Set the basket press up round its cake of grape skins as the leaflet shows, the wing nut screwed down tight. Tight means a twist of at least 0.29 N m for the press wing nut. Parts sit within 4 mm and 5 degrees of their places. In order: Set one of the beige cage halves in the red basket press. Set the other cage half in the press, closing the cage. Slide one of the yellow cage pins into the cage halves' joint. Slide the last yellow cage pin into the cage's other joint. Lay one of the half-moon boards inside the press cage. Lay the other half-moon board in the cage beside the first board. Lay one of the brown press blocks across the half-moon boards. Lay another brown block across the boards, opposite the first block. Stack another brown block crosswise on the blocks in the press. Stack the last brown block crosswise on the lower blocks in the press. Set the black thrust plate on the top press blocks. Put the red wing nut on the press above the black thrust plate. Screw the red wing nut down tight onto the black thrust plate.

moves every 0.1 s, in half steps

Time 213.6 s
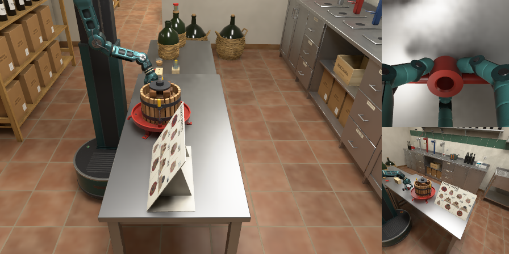C534 R446732676499600500416499555036t500475651i522513651m476514652e373644675

R500450500
R498452501
R500470500m530482481
R500488500
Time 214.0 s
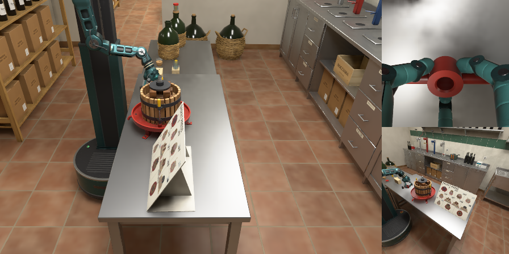C534 R446723676500600500416499555035t500475651i522512651m476514652e369645674

hold
hold
R506466495499506498500
R516430488499510496500
R529406485505512496500
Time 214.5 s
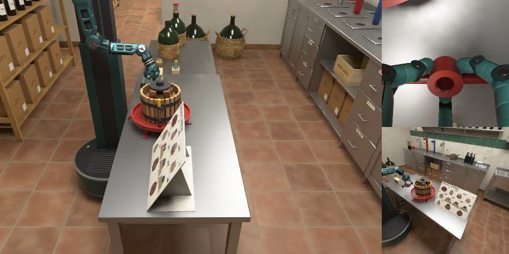C534 R448716675501600500418501558035t500475651i522512651m476514652e369645674

R538398480510512499500
R548394473514510501500
R554396468517508501500
R552400459517508501500
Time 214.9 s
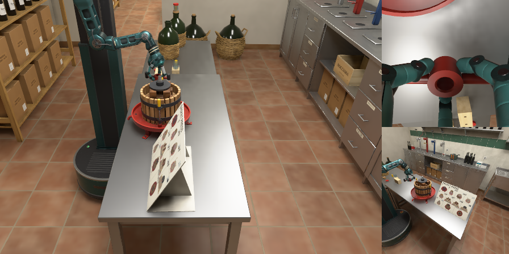C534 R455697670502600508423496563035t500475651i522512651m476514652e377644673

R547402451514508501500
R538406440510510499500i473485484m530481481
R530410428504514499500
R521418418499516498500
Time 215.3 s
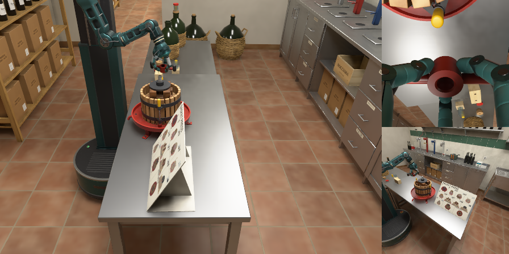C534 R465677659503598517427490568035t500475651i522512651m476514652e390640668

R516426412493518501500
R509434404489518502500i473486484m530481481
R502440400487516503500i473486484m530481481
R494448396484516506500i473486484m530481481
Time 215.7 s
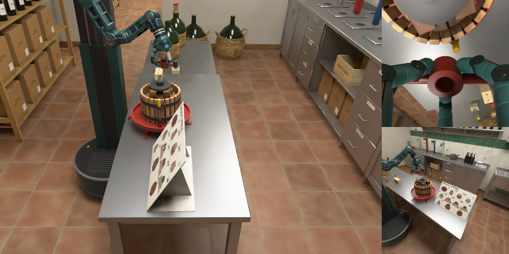C534 R468660636504599510438494578035t500475651i522512651m476514652e400635661

R487458397484518506500i473486484m530481481
R482478407488516505500i473486484m530481481
R481496421491512502500i473486484m530481481
R489502454496508501500i473486484m530481481
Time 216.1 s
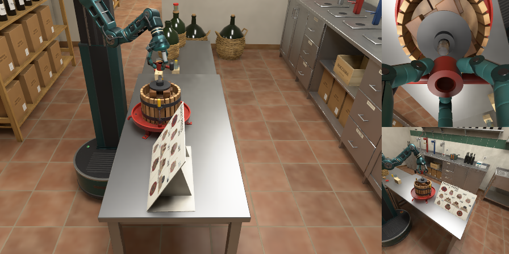C534 R465655618501600502447499585035t500475651i522512651m476514652e403632653

Ri473486484m530481481
Ri472486484m530481481
Ri472486484m530481480
Ri472486484m530481480
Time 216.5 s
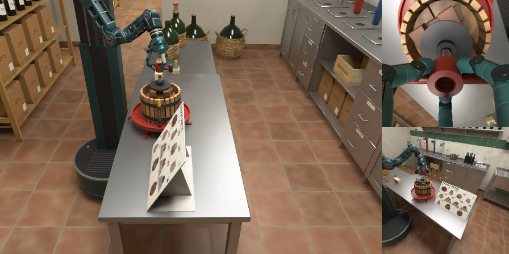C534 R464656614501600501449500586035t500475651i522512651m476514652e403631653

Ri472486484m530481480
R497504500i472486484m530481481
R497520500500498500500i472486484m530481480
R497528500i472486484m530480480
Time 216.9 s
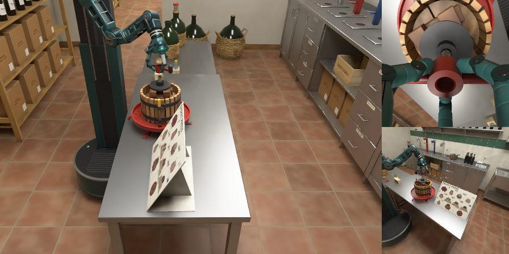C534 R464657614501600501449500586035t500475651i522512651m476514652e402632653

R498522501i472486484m530480480
R498514501i472486484m530480480
R500510500t499521490i472486484m530480480
R499506498i472487484m530480480
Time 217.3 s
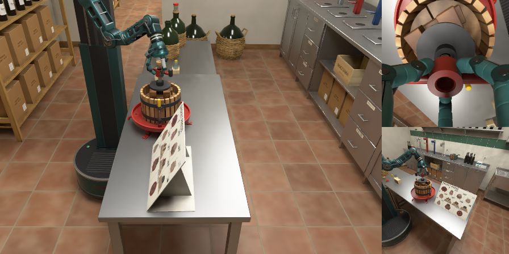C534 R464662614501600501448500585035t500475651i522512651m476514652e401633654

Rt499521490i472487484m530480480
Rt499521490i472487484m530480480
Rt499521490i473487484m530480480
Rt499521490i473487484m530480480
R499498498498508501500t499521490i473487484m530480480
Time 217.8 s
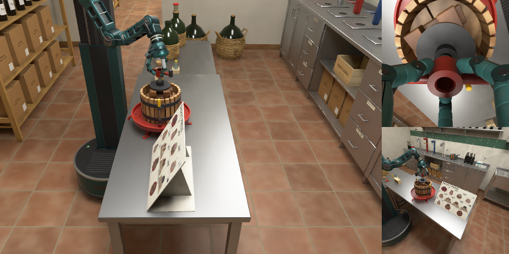C534 R464662614501600501448500585035t500475651i521512651m476514652e401633654

R499498498498522501500t499521490i473487484m530480480
R499498498500532500500t499521490i473487484m530480480
R499498498500534500500t499521490i473487484m530480480
R499498498500534500500t499521490i473487484m530480480
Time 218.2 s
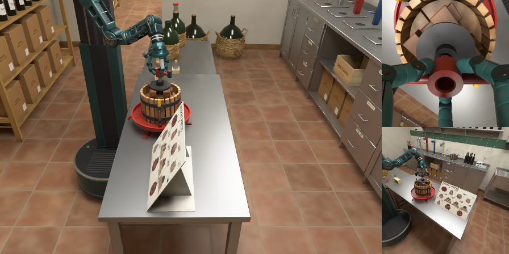C534 R464662614500600501463500593035t500475651i522512651m476514652e403632654

R499498498500536500500t499521490i473487484m530480480
R499498498500536500500t499521490i473487484m530480480
R499498498498536501500t499521490i473487485m530480480
R499498498498534501500t499521490i473487485m530480480
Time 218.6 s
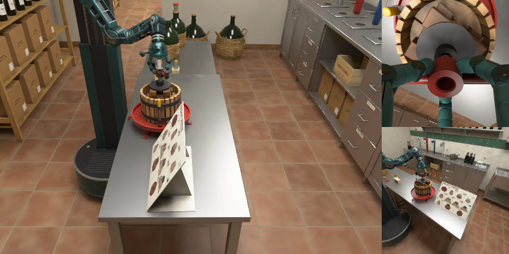C534 R464663614500600500492500600035t500475651i522512651m476514652e406630654

R499498498500534500500t499521490i473488485m530480480
R497498497500536500500t499521490i473488485m530480480
R500498497500536500500t499521490i473488485m530480480
R500498497500528500500t499521490i473488485m530480480
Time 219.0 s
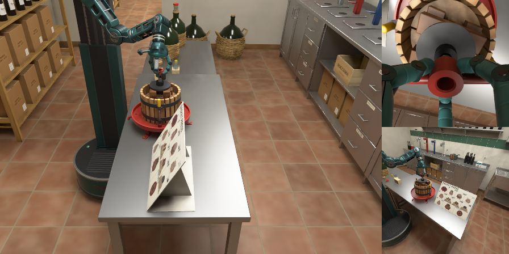C534 R464663614501600500518500598035t500475651i522513651m476514652e409628654

Rt499521490i473488485m531479479
Rt499521490i473488485m530480479
Rt499521490i473488485m530480480
Rt499521490i473488485m530480480
R499500496t500511496i485493494m516489492
Rt500501500i499500500m501500500
Rt500499500i501500500m499500500
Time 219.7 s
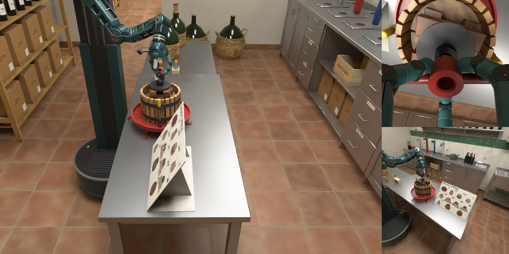C534 R464663614501600500523500597037t500475651i523513652m475514652e410627654

Rt500498500m499500500
R499502498t500498500i501500500m499500500
Rt500497500i501501500m499501500
Rt500491501i508505500m493504500
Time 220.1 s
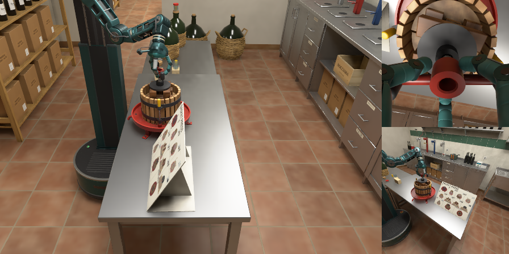C534 R464663614501600500523500597042t500472651i525514652m473516652e410628654

Rt500485501i514508500m487508500
Rt500482501i516509500m485509500
Rt500481500i516509500m485509500
Rt500482500i516509500m485509500
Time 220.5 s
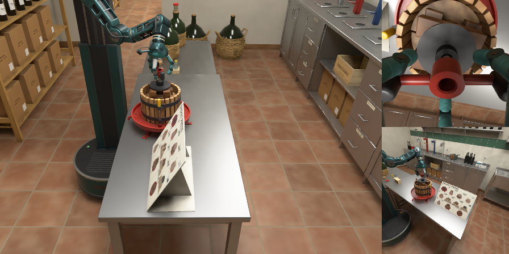C534 R464663614501600500523500597080t500452653i541524652m457525653e410628654

Rt500483500i516509500m485509500
Rt500482500i516509500m484509500
Rt500482500i516509500m484509500
Rt500483500i516509500m485509500
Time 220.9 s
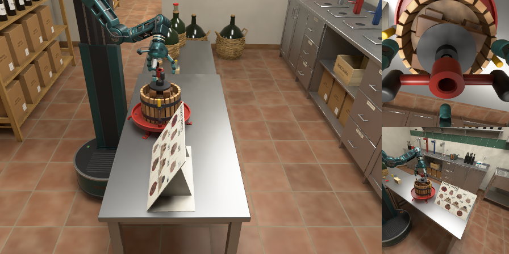C534 R464663614501600500523500597133t500425653i564537653m435538653e410628654

Rt500490500i509505500m489506499
Rt500495500i506503499
Rt500497500i502501500
Rt500497499i502501500
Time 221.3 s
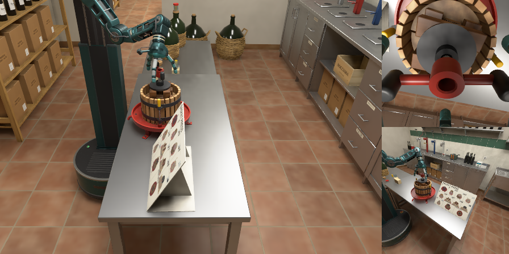C534 R464663614501600500523500597148t500416653i573542652m427542652e410628654

Rt500499500
R500486500499498498500
R500462500496494495500
R500446503492490491500
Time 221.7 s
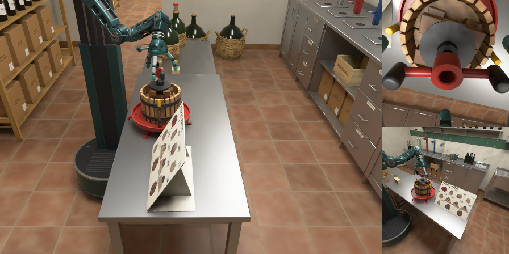C534 R464657614503600498520501598148t500415653i573542653m427542652e410628654

R500442503489488488500
R501444504490484485500
R507450505487482482500
R511462506487480482500
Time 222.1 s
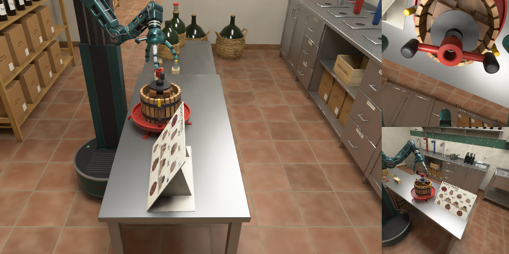C534 R465647614514599491510507599148t500415653i573542653m427542652e408629656

R514476507487482485500
R512494505489486488500
R508514503494490490500
R504528502
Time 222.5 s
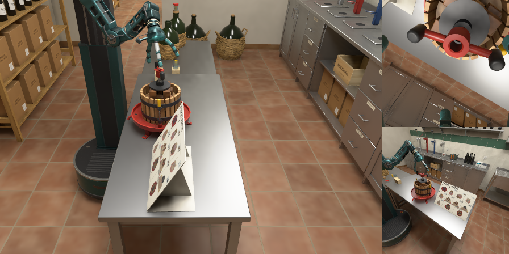C534 R468646616525596486500515599148t500415653i573542653m427542652e404632658

R500536500
R509530511
R525514526
R552504534
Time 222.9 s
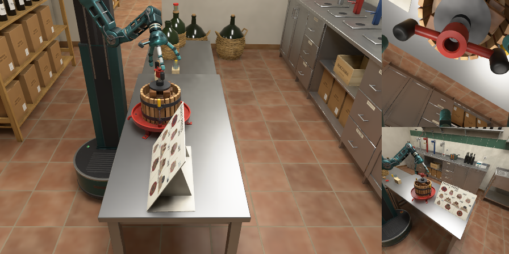C534 R472651619525596486500514599148t500415653i573542653m427542652e402634660

R579500535
R594500516
R597500486
R587502453
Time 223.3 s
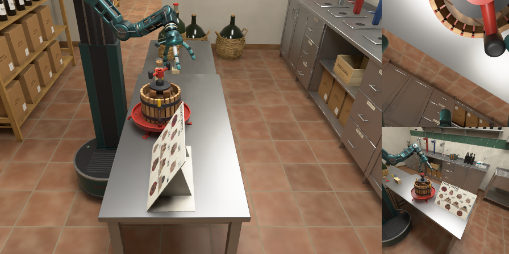C534 R489651621525596486500515599148t500415653i574543652m427542652e415625660

R568500426i498499500
R540500409i498499501
R512500399i498499501
R479500401i498499501
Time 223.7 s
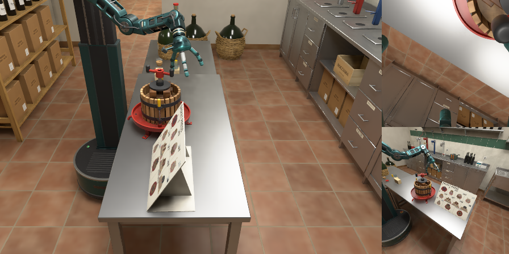C534 R498652601525596486500514599148t500415653i574543652m427542652e424614650

R452500409
R428500430i498499501
R409502455
R400502487
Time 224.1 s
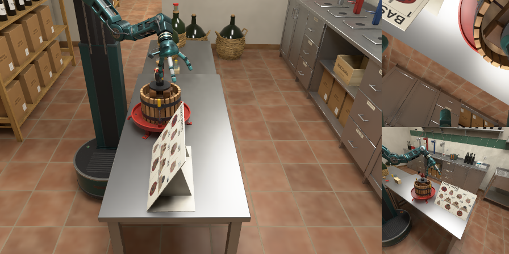C534 R485652588526596486500514599148t500415653i571541653m427542652e415620643

R401502518
R412502548i501501499
R430502572
R459502589i503502498
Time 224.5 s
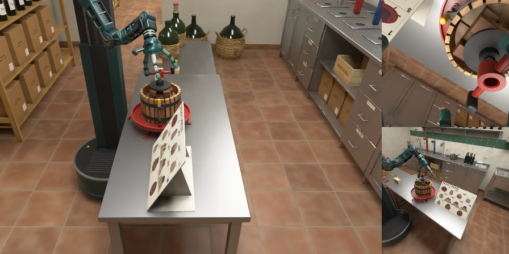C534 R465652599526595485500515599148t500416653i571541653m427542652e401632650

R487502600
R521502599
R550502590i502501499
R574502568
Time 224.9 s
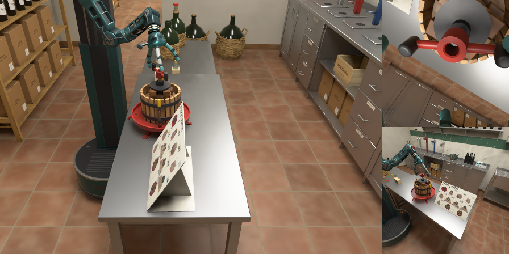C534 R471652619526596485500515599148t500416653i573542652m427542652e401635660

R589502544i501501500
R600500513500500500500
R600500484
R587500453i498499501
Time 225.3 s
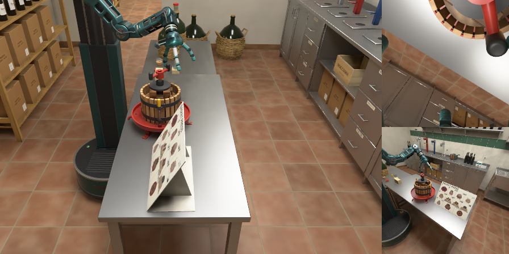C534 R491653620525596485500515599148t500416653i576544651m427542652e415625660

R567500428
R540500409i497498502
R512500399i496498502
R481500400i496498502
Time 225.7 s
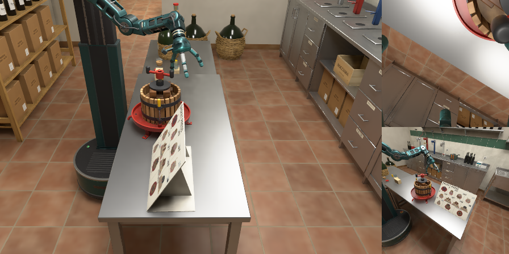C534 R498653601525596486500515599148t500415653i574543652m427542652e423614651

R452500409i496498502
R428502430
R409502455
R402502488
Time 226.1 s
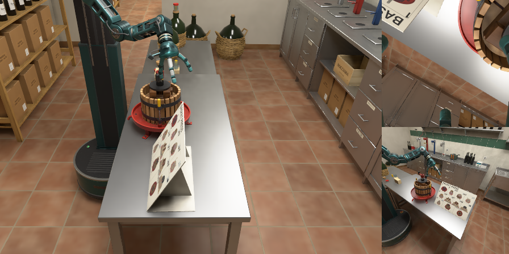C534 R485653588525596486500515599148t500415653i571541654m427542652e415620644

R401500518i501500499
R428500524
R467502513i503502498
hold
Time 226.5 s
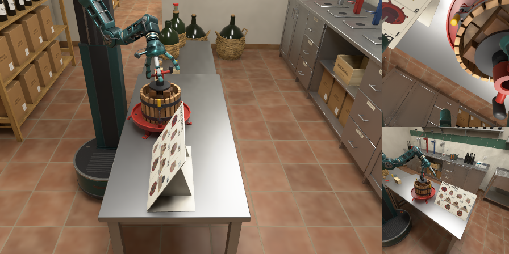C534 R469653591526595485500515599148t500416653i571541653m427542652e404630647

Ri503502499
hold
hold
R476498537
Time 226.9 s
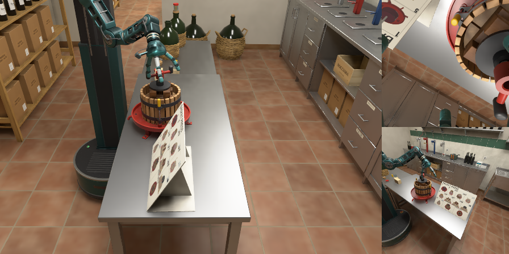C534 R470654592525596485500515599148t500416653i573542653m427542652e404629647

R457498575i499500500
R467502598
R495502603
R529502597
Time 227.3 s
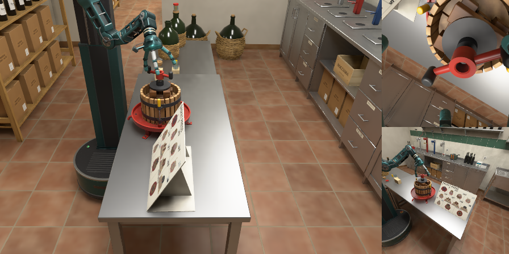C534 R465654612526595485500516599148t500416653i572542653m427542652e398636657

R559502582i501501499
R581504556
R594502532
R598500499
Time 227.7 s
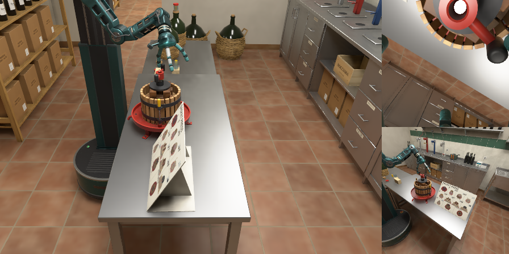C534 R483654622525596485500515599148t500416653i574543651m427542652e408631662

R595500472i499500501
R579500444
R558500420
R530500404i497498502
